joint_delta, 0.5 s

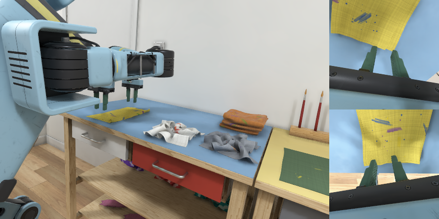R joints 129 12 -92 105 94 -88 82, 425 18 833, 0 0 -100, 21 -98 0, 32. L joints 126 -4 -93 31 94 -90 -133, 681 49 829, 0 0 -100, -20 98 0, 32. Torso joints 293. Base. Camera -200 -667 1058, 85 47 -23, 50 -86 9

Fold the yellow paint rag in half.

R494516497390498496168500 L498519509530492499718500 B500500500
